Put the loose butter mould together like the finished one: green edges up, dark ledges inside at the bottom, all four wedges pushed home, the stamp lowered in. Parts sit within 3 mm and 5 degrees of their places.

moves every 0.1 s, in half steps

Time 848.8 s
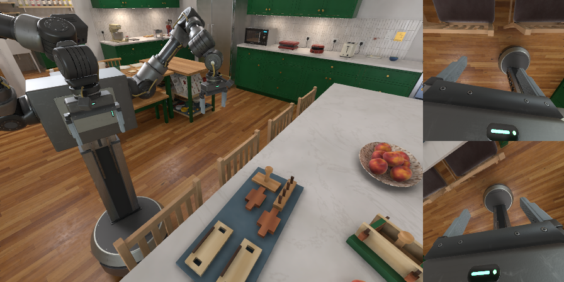C534 R416586381500600500420500440110e347506391 L502603468500600500420500439110e476519525

hold
R500494500 L500494500
R500482500e500482500 L500482500e500482500
R500464500e500464500 L500464500e500464500
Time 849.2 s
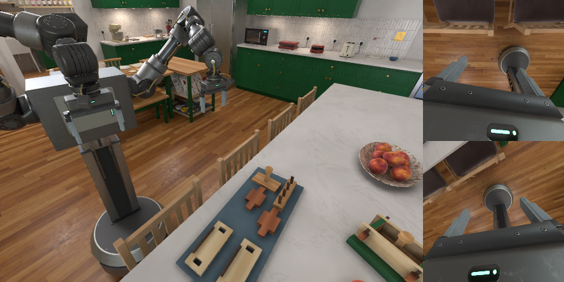C534 R416583381500600500420500440110e347505391 L502601468500600500420500440110e475518525

R498450501e498452501 L498450501e498452501
R498446501e498452505 L498444501e496450500
R498448501e499454503 L498446501e496452500
R500454500e500456500 L500454500e500456500
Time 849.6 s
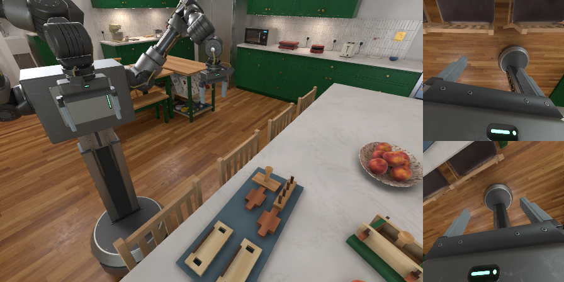C534 R416573382500600500420500440110e347495392 L502590468500600500420500439110e475508525

R500458500e499458498 L500460500e502458499
R501460497e501456497 L500462500e502458499
R499472498e502460493 L500472500e506464500
hold
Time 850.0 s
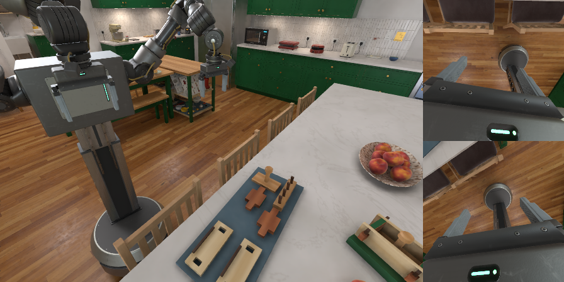C534 R416566381500600500420500440110e347486391 L502584468500600500420500440110e475500525

R498498501
hold
hold
R500498500
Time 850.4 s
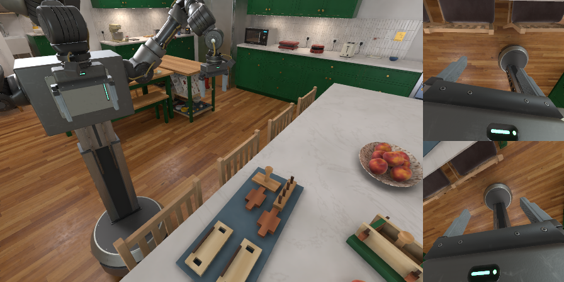C534 R416566381500600500420500440110e347486391 L502584468500600500420500439110e476500525

hold
B500500503
B500500511
L500498500 B500500522
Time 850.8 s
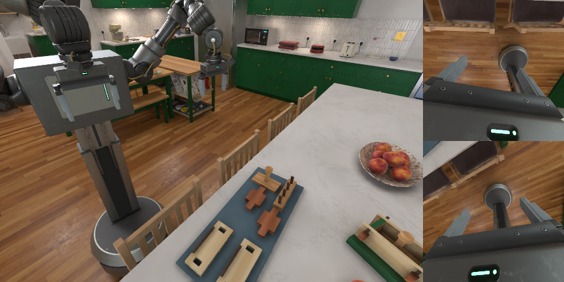C534 R417566382500600500421500439110e348486391 L502584470500600500421500438110e475500526

B500500533
R502498506 L500500506 B500500542
B500500551
B500500559
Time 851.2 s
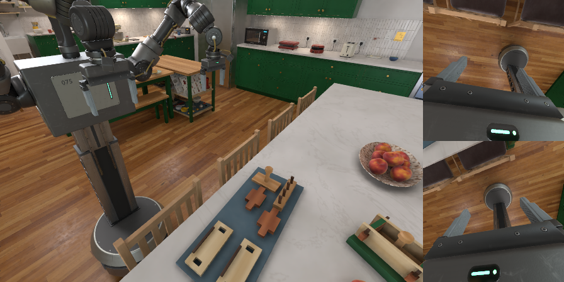C534 R428566391500600500429500430110e358486391 L502584488500600500429500430110e468500541

B500500566
R500500500 B500500571
B500500575
L499498503 B500500579
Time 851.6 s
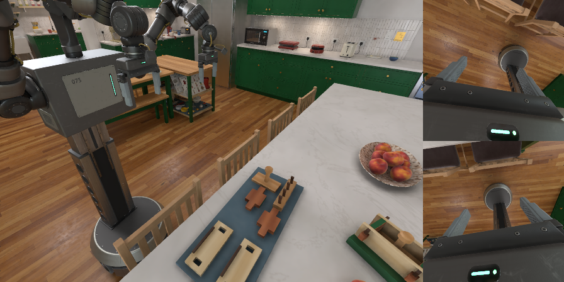C534 R446566412500600500448500415110e376486395 L494584524500600500448500415110e451500564

B500500580
B500500580
B500500580
B500500578
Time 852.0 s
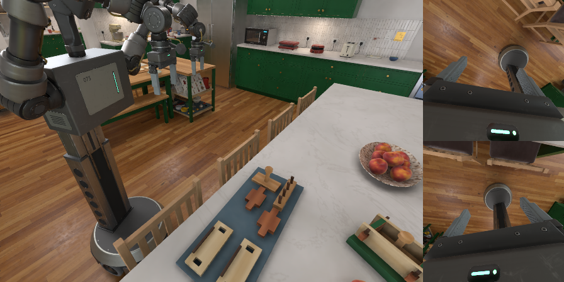C534 R459566437500600500470500405110e395486403 L478583557500600500470500405110e427500586

B500500573
L499500498 B500500568
B500500562
B500500554
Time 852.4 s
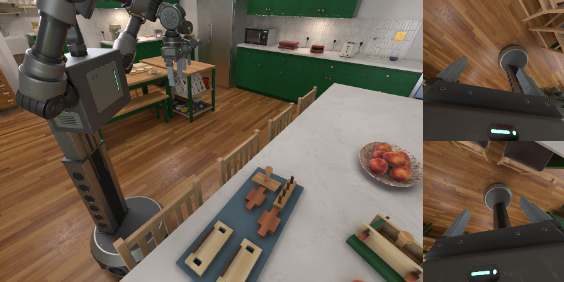C534 R464566459500600500489500401110e409486414 L460584581500600500489500401110e403500599

B500500547
L501498497 B500500538
B500500527
R500500496 L503500497 B500500517
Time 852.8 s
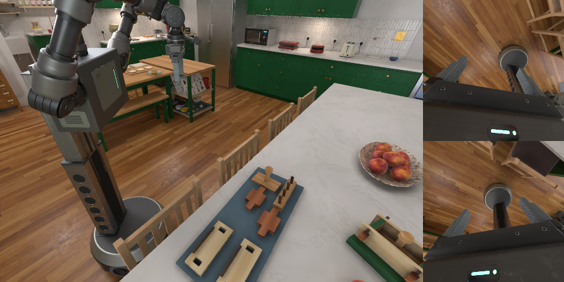C534 R465566471500600500500500400110e416486421 L448583592500600500500500400110e388500604

L502500495
B507500501
B519500499
R506502498 B532500500
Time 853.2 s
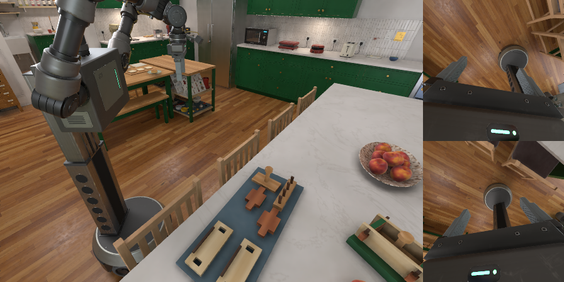C534 R467565471501600500500500400110e420486421 L450583591501600500500500400110e390500605

B544500500
B554500500
B560500499
L504500499 B563500499
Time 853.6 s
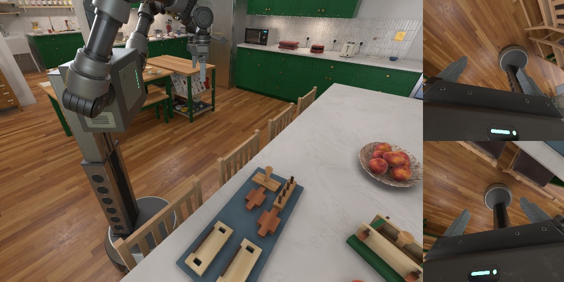C534 R491566471500600500500500400110e441486421 L473584592500600500500500400110e412500605

B563500500
B560500500
B552500500
B544500500
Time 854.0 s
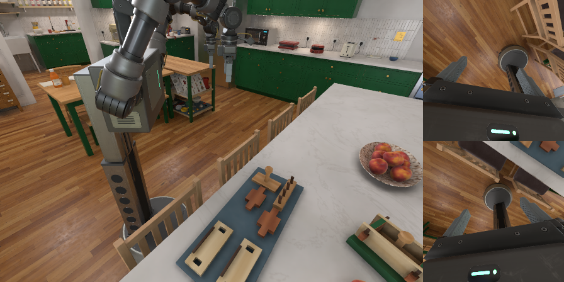C534 R519566471500600500500500400110e467486421 L502584592500600500500500400110e437499605

B532500500
B519500500
B507500498
B500500488
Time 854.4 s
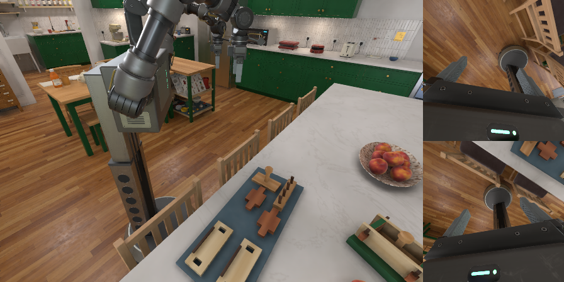C534 R526566470500600500500500400110e476486421 L509584591500600500500500400110e447499604

B499500473
B499500457
R508504493 L510502494 B500500445
B500500435
